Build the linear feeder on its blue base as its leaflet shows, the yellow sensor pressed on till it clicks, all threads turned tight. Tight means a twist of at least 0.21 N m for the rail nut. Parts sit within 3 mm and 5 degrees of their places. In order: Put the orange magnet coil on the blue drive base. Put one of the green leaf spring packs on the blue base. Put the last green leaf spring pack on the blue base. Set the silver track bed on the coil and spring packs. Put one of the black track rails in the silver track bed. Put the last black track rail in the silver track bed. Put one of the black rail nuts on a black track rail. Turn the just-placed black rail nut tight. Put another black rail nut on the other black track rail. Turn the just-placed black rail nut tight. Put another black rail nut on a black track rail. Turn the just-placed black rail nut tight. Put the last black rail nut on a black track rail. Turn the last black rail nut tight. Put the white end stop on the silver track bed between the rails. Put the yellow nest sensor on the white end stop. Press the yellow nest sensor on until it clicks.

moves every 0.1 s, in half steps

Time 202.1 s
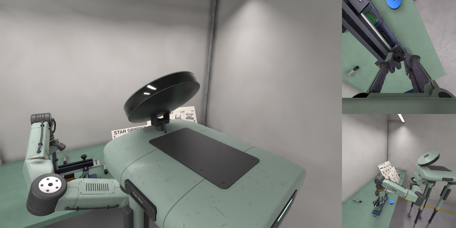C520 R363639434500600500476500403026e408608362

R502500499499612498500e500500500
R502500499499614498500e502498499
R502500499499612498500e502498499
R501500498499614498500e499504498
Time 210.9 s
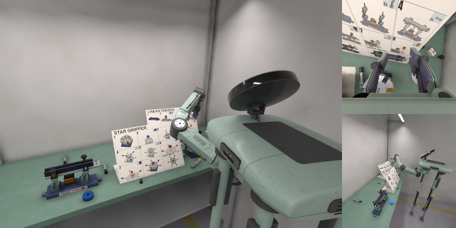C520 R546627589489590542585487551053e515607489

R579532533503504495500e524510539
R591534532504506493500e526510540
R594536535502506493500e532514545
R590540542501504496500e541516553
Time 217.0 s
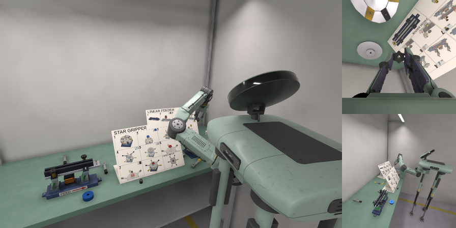C520 R553621571490591541411474538026e511603480

R417486495507422473500e486494467
R414488498509422474500e487498469
R415490500511424474500e490496472
R411492503512424476500e490498474
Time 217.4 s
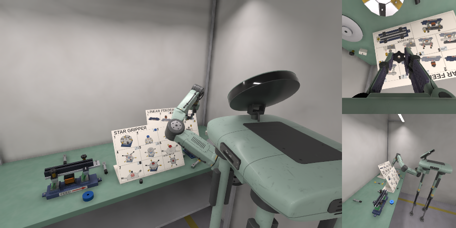C520 R535618570485591540402492482026e508602473

R407496504512422476500e492498479
R401500504513422475500e492500479
R397504503514422477500e492504479
R396506500515424479500e491508484
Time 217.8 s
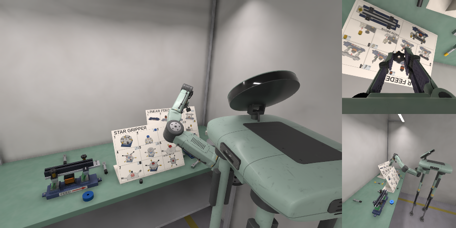C520 R514619571479590538428512432026e506602469

R389510493515424481500e490508480
R387516485516428483500e486512475
R395520477514438485500e485514471
R404524472513446488500e485516469
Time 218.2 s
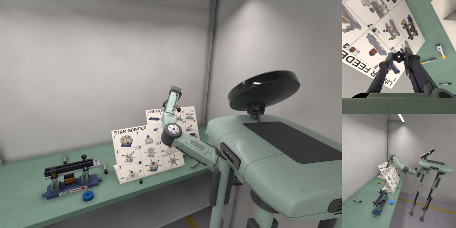C520 R491622568473590535471528408026e504605465

R432518474510464491500e487514477
R457512481507478494500e490510482
R483506491
R494504495500496500500
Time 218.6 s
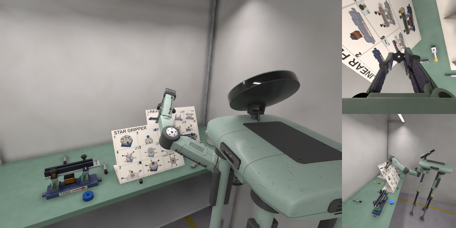C520 R483625565471589535486532406026e502607461

hold
hold
B500501501
B502504507
B506510519
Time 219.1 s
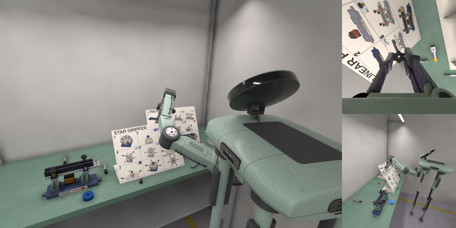C520 R481625564470589534487532406026e500607460

B511517533
R496502501 B516524547
B518529557
B520534565
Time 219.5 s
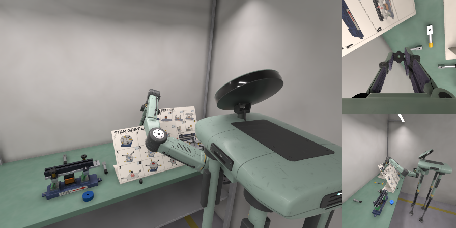C520 R449625552467589530499532405026e482607452

B522537571
B523539574
B522538572
B521536570
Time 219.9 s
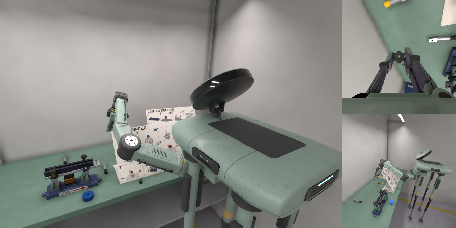C520 R399625523461589523519532407026e452607431

B519532563
B517529555
B514523544
B510516532
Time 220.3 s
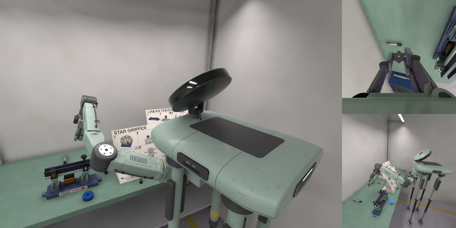C520 R365625492458589516534532412026e433607411

B506508518
hold
hold
hold
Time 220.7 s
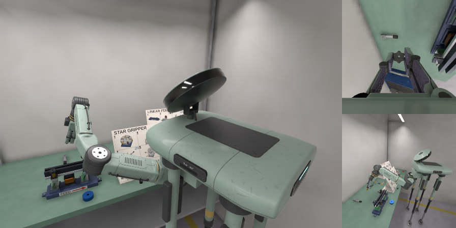C520 R359625487457589515537532413026e430607408

hold
hold
R499500490504492499500
R498500478509482495500
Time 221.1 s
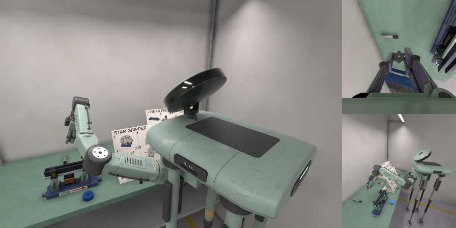C520 R359625486457589514539533414026e430607407

R495502462518468490500
R492502450525452486500
R492500444529442485500e511506466
R492500444530436483500e513502467
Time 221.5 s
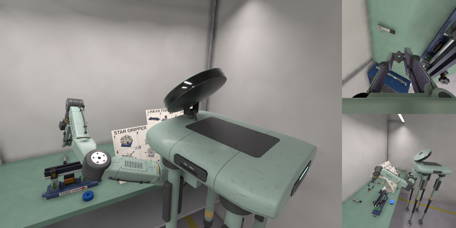C520 R358625476460590516566540437026e431609401

R494498443530432483500
R493500448530434481500
R493502450531434476500
R494504452532436474500e507510481
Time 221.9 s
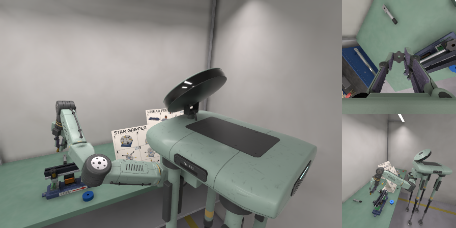C520 R356625466464592518590539479026e433611396

R493510450535438469500e506512479
R493514450534444467500
R495520454530452468500
R494526460523460472500
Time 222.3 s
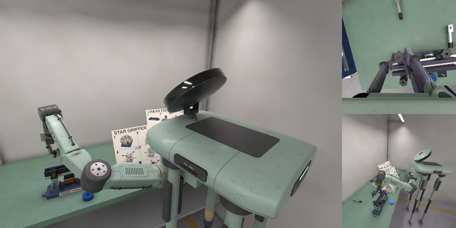C520 R355628455478593529594512532026e433615392

R497526470515472481500
R499522484507484489500
R500518492503492495500
R499514498
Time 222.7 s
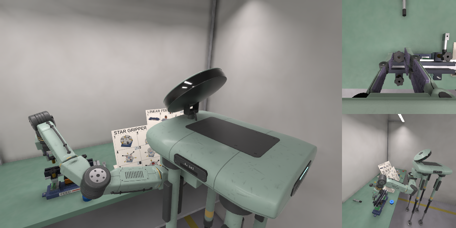C520 R355633450483593533589500546026e434619389

R500510500
R500506500
hold
hold
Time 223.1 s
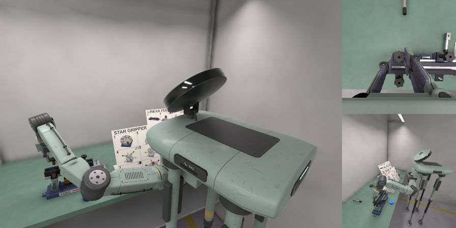C520 R354634450483593533589500546026e434620389

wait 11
R502500501
R502502501
R500504500
R500506500
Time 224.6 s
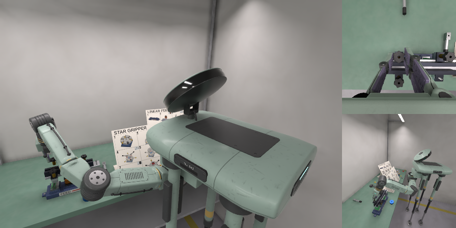C520 R355635450483593533589500546026e434620388

R502508501
R502508501
R500508500e505500494
R500510500
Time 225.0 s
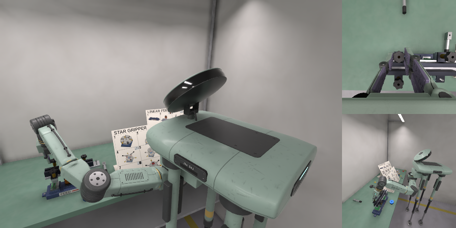C520 R355637450483593533589500546026e434621388

R500510500
R500512500
R500512500
R500508500
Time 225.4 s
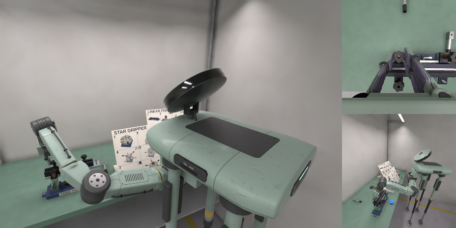C520 R355639450482593533589500546026e434622387

hold
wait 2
R500504500502500499513
hold
hold
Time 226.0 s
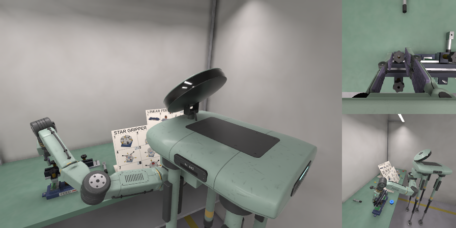C520 R355639450483592534589500546032e434623387

hold
hold
R500498500
R500498500498500499500
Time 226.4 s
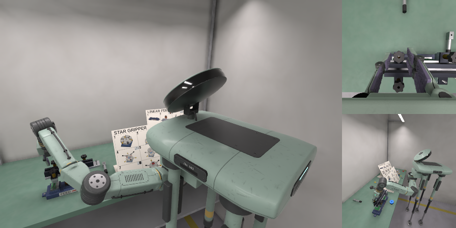C520 R355639450483593534589500546039e434623387

R501500502493500496500
R501500502483500492500
R499500502473500487500
R499500502468500482500
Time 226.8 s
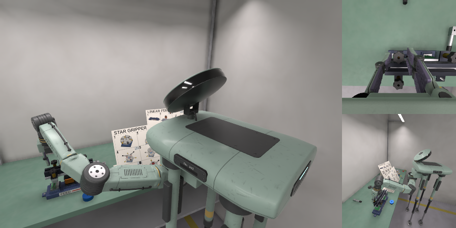C520 R355639451490597520589500546039e432618393

R499498502466500483500
R498498501471500486500
R500498500478500490500
R500500500488500493500
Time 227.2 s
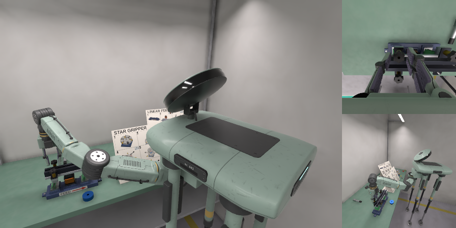C520 R355639451499600502589500546039e428612408

hold
hold
hold
R501500502500500500461
hold
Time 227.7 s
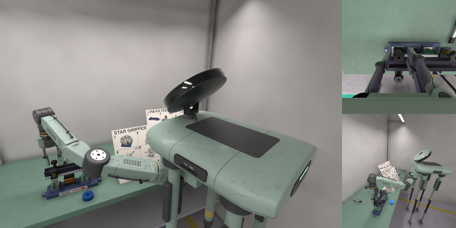C520 R355639451500600500589500546039e427612409

hold
hold
hold
hold
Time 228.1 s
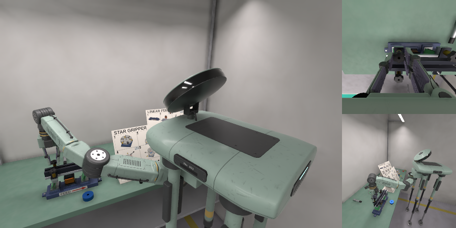C520 R354639451500600500589500546026e427612409

R500500500
hold
hold
hold
R500502500500548500500e503496497
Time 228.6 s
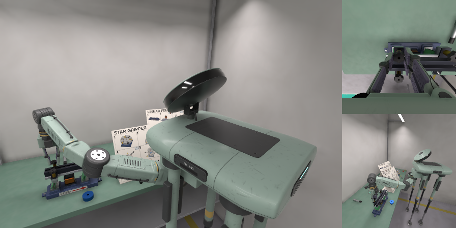C520 R354639451500600500590500543026e427612410

R500502500500596500500
R500502500500618500500
R501502502501618502500e499504496
R502502501501618502500
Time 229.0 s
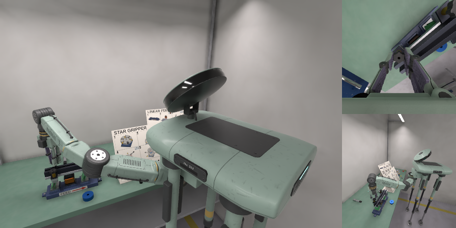C520 R354639451500600500592500460026e427612410

R502502499501620502500
R502502499500618500500e499502498
R502502499500618500500
R502502499500620500500
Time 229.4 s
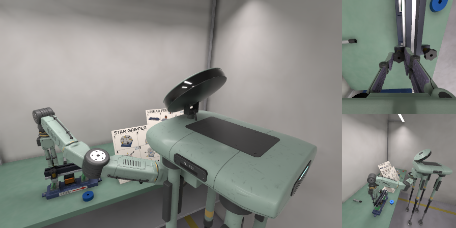C520 R354639451500600500529500404026e427612410

R502502501500618500500e503496497
R502502499500618500500e510484493
R502502499500618500500
R502502499500618500500e501500498
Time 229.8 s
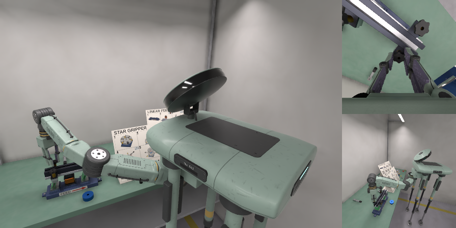C520 R354639451500600500445500416026e427611410

R502502499500618500500
R502502499500620500500
R502502499500618500500e503502495
R502502499501618502500
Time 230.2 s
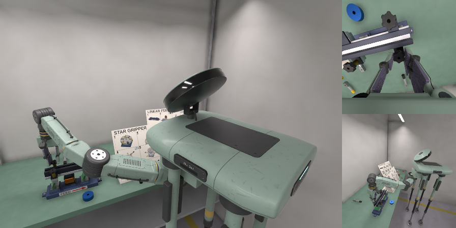C520 R354639451500600500401500488026e427611410

R502502499501618502500
R501502498500620500500e501506496
R501502498500620500500
R501502498500620500500e499502498
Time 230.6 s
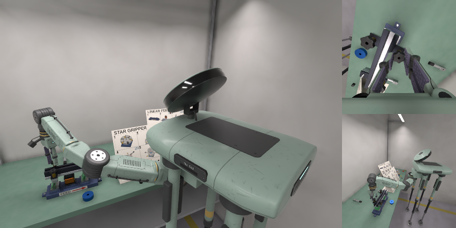C520 R354639451500600500420500560026e427612410

R500502500500620500500
R500502500500620500500e501504498
R500502500500612500500
R500502500500568500500
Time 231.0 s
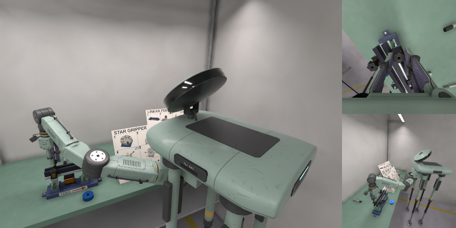C520 R354639451500600500493500600026e427613410

R500502500500526500500
hold
hold
R500502500500500500511
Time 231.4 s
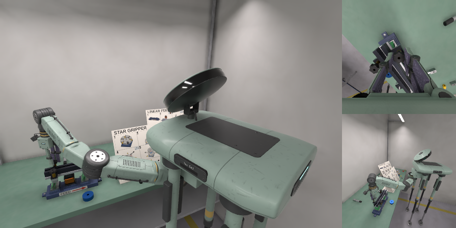C520 R354639451500600500505500600026e427613410

hold
hold
hold
R500498500501492502500e505490494
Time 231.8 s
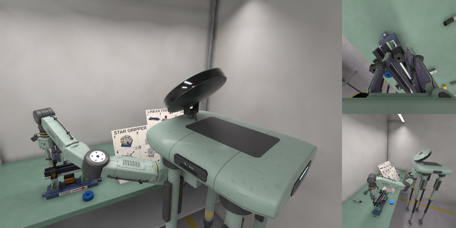C520 R354639451500600500504500600037e427613410

R500498500500452500500e511478495
R500498500500408500500
R500500500500386500500e504490499
R500500500502380499500
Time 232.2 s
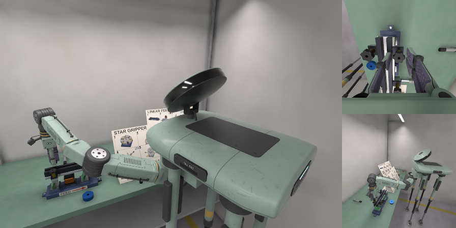C520 R355639451500600500451500587037e428610409

R499498498502380499500e504492499
R500500500500380500500
R500500500500382500500
R500500500500382500500e504492499
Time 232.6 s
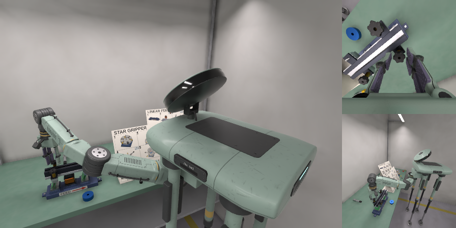C520 R354639451500600500402500518037e428609409

R499500498500382500500
R500498500500382500500
R500500500500382500500e502492499
R500502500502380499500
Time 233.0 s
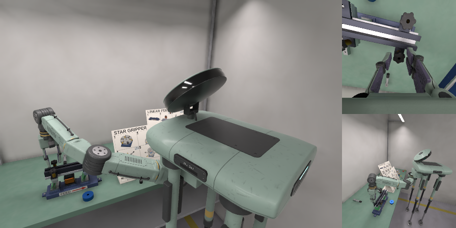C520 R354639451500600500430500428037e429608409

R500500500502380499500e504490499
R500500500500382500500
R500498500500380500500
R500500500500382500500e504490501
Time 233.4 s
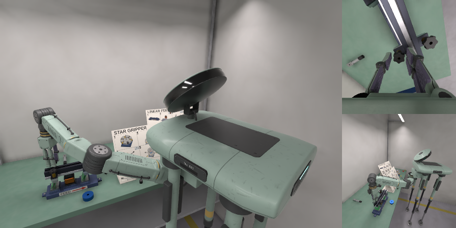C520 R354639451499600500510500401037e429606409

R500500500502382499500
R500498500502382499500
R500500500502380499500
R500500500499380498500
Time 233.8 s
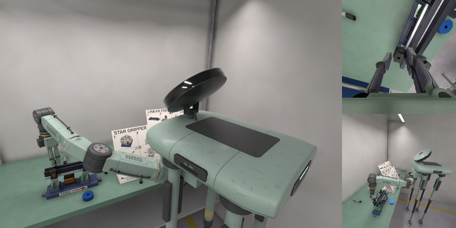C520 R354639451500600501582501443037e430605409

R500500500499380498500e504492505
R500500500500382500500
R500500500500380500500
R500500500500388500463e504488501
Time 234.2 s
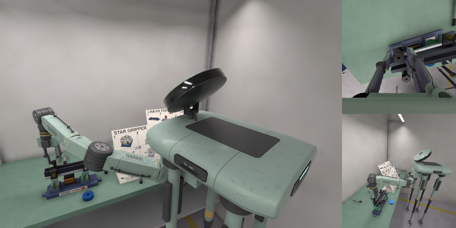C520 R354639451500600500596500526037e430604409

R500500500500430500500
hold
hold
R500500500500500500500
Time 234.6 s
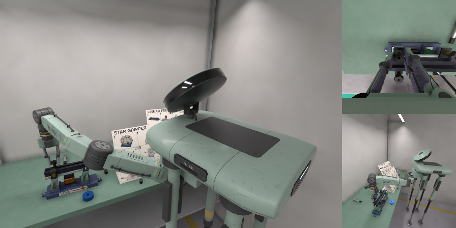C520 R354639451500600500589500546026e431602409

hold
hold
hold
R500500500500550500500
R500500500500598500500
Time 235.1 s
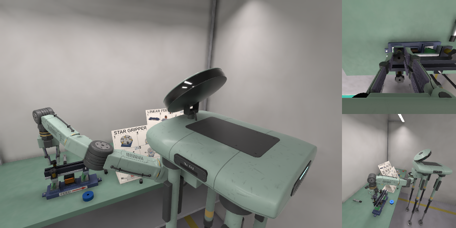C520 R354639451500600500594500534026e431603409

R500500500500616500500e499508498
R500500500500616500500
R502500499500618500500
R502500499500620500500e499506496
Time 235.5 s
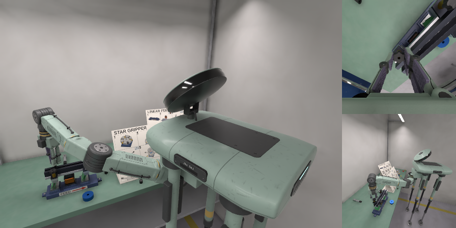C520 R354639451500600500587500451026e430605409

R502500499500618500500
R502500499500620500500
R502500499500622500500e499506498
R502500499500622500500
